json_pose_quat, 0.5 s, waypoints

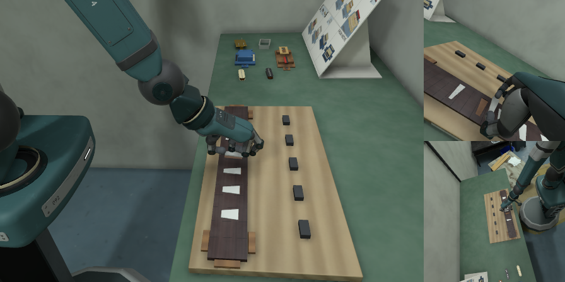R 457 140 38, 1 24 -97, 100 -3 0, 20, tips 17 22 107, 17 70 108, 6 45 63. Base. Camera 484 -407 470, -11 81 -58, 99 10 -5
{"arm": {"position": [0.457, 0.140, 0.038], "rotation": [0.084, -0.713, -0.691, -0.085], "gripper": 0.020, "thumb": [0.017, 0.022, 0.107], "index": [0.017, 0.070, 0.108], "middle": [0.006, 0.045, 0.063]}, "base": [0.000, 0.000, 0.000]}

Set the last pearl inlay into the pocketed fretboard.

{"arm": {"position": [0.457, 0.143, 0.035], "rotation": [0.085, -0.713, -0.691, -0.085], "gripper": 0.005, "thumb": [0.017, 0.026, 0.105], "index": [0.017, 0.064, 0.105]}}
